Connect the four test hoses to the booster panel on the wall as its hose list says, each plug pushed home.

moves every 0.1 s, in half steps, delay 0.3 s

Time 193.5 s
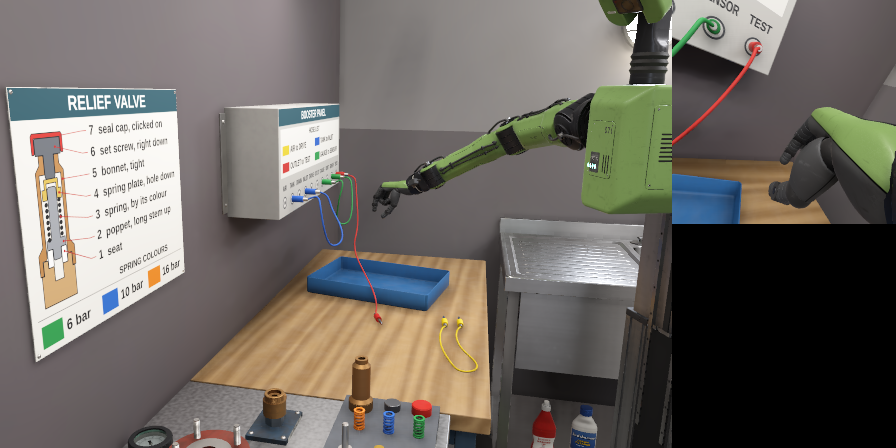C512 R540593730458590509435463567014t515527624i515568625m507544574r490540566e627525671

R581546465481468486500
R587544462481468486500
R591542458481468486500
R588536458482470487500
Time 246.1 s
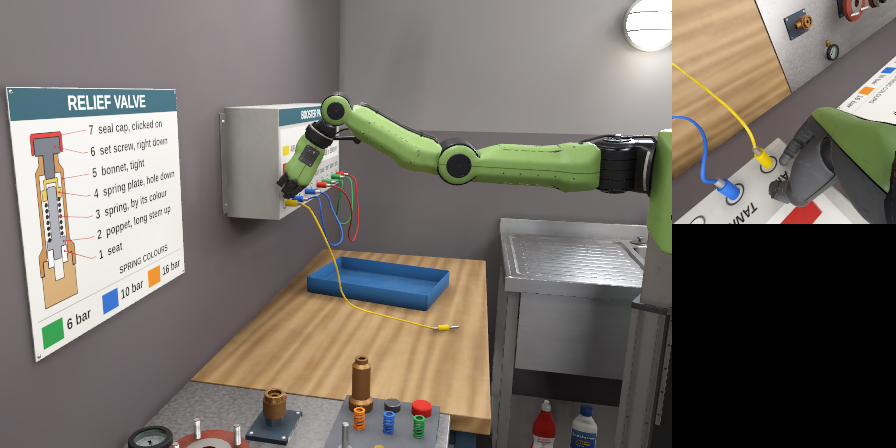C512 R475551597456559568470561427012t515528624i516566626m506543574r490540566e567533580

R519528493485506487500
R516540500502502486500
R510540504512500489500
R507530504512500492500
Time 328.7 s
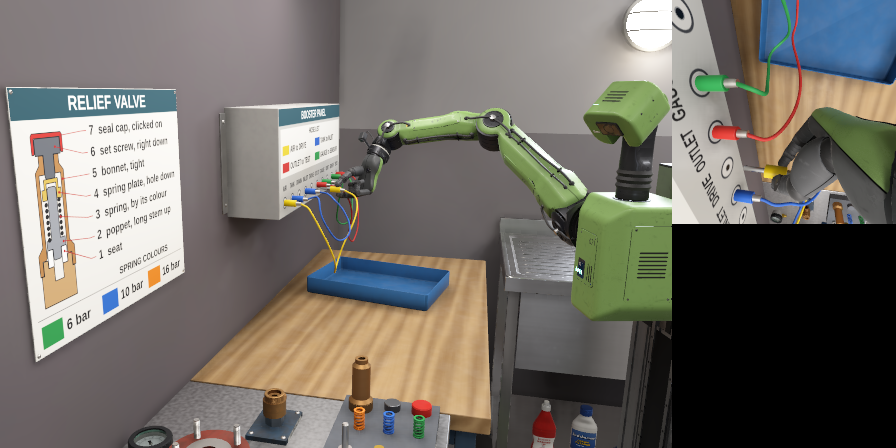C512 R504560653423519439514598513003t515535624i516561625m507544566r490542558e606520649

R499500499
hold
R495498503507498498500
R490498505512494495500
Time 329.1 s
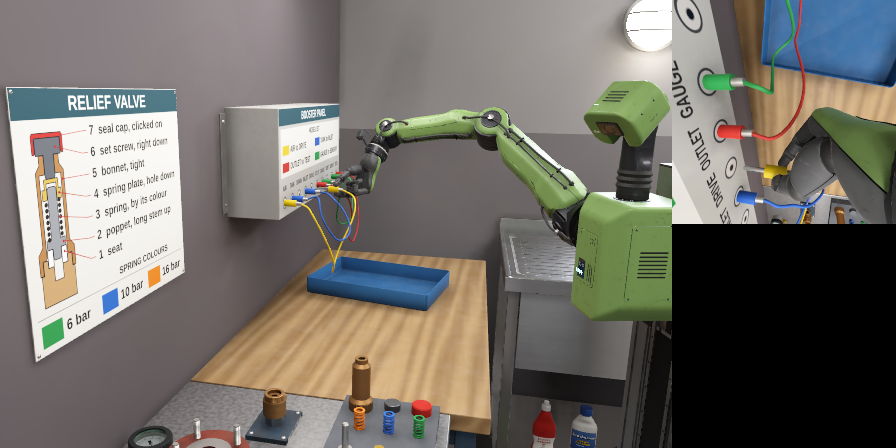C512 R503560653423521440515598515003t515535624i516561625m507544566r490542558e605520649

R486496504515492495500
R486496498514492493500
R491498498510494495500
R496498499
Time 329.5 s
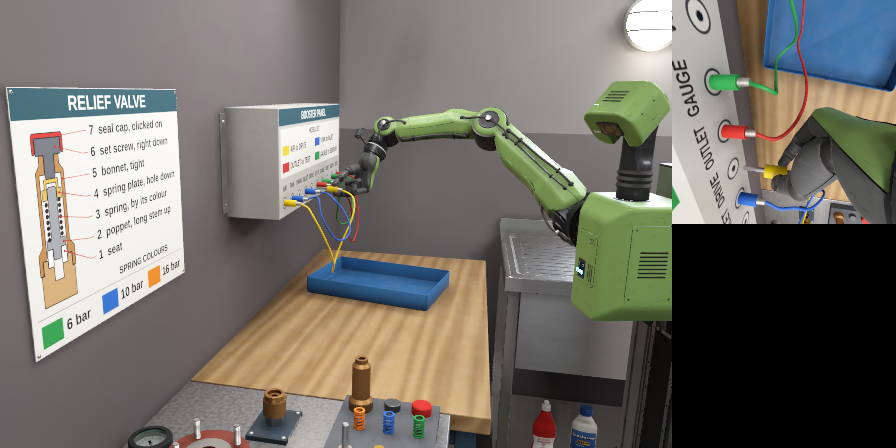C512 R502560654424524439516597519003t515535624i516561625m507544566r490542558e602520647

R496498502503500500500
R490498502506500500500
R486498501507500498500
R486498501507500498500
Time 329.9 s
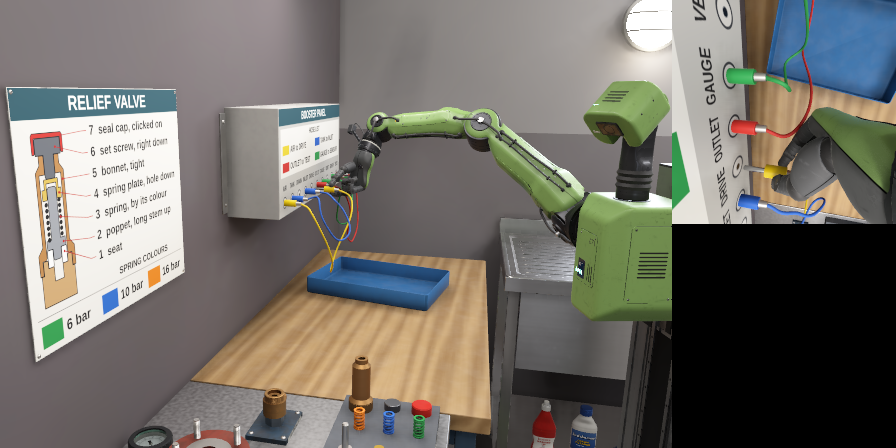C512 R500560654428531438518595527003t515535624i516561625m507544566r490542558e597520644

R486498501507500498500t501506498i501493498
R487498502507500498500t501508498i501492498m500500499r500500499
Rt501509497i501490497m500501498
Rt501510497i501489497r500501498
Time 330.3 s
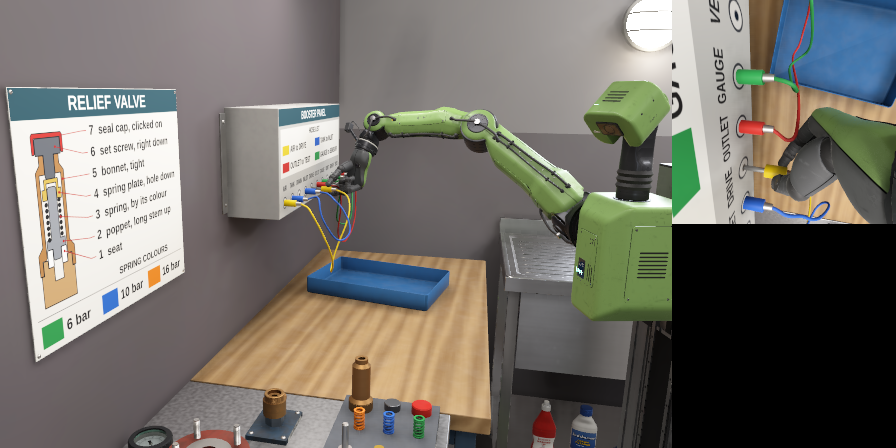C512 R498560654428534439519593530003t515535624i516561625m507544566r490542558e594521642

Rt501511496i502488496m500501498
Rt501512496i502487496
hold
hold
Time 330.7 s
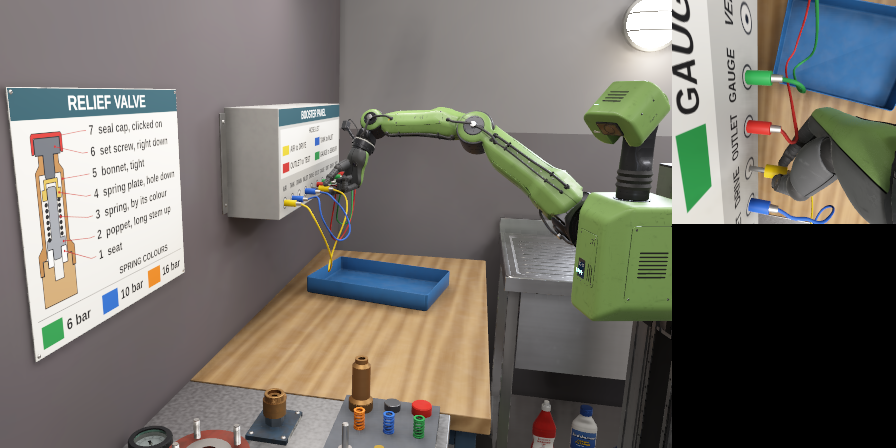C512 R496560655428537441520592533003t515535624i515561625m507545564r490542557e592522640

R499500499
Rt501511496i502488496
Rt501506498i501493498
R493500502507498498500t501504499i501495499
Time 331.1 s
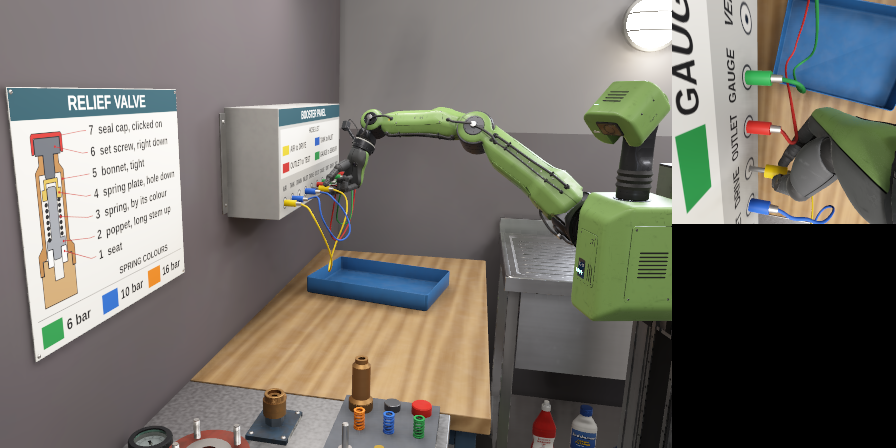C512 R496560655428537441520592533002t515536624i515561625m507545563r490543556e592522640

R487500502511496496500t501505499m500499501r500499501
R485500502510496498500i501494498m500499502
R486500501507498498500t501507498i501492497
Rt502508497i502491497m499500500
